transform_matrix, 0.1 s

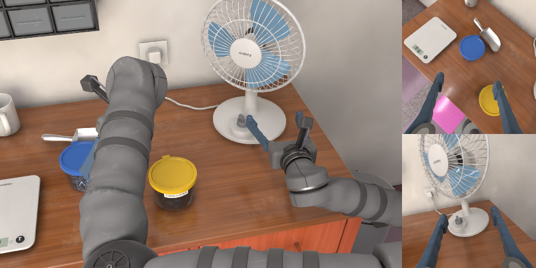R 556 -138 122, 79 -60 -11, -61 -80 -1, 110. L 682 245 178, 43 0 -90, 1 -100 0, 124. Camera 82 585 801, 54 -53 -65, -71 -71 -1
right matrix: 0.087 -0.606 0.791 0.556 -0.073 -0.796 -0.601 -0.138 0.993 -0.005 -0.114 0.122; gripper: 0.110
left matrix: 0.900 0.008 0.435 0.682 0.008 -1.000 0.003 0.245 0.435 0.000 -0.901 0.178; gripper: 0.124

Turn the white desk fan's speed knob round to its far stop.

right matrix: 0.082 -0.602 0.794 0.547 -0.066 -0.798 -0.599 -0.139 0.994 -0.004 -0.105 0.127; gripper: 0.124
left matrix: 0.900 0.009 0.435 0.683 0.008 -1.000 0.004 0.245 0.435 -0.001 -0.900 0.178
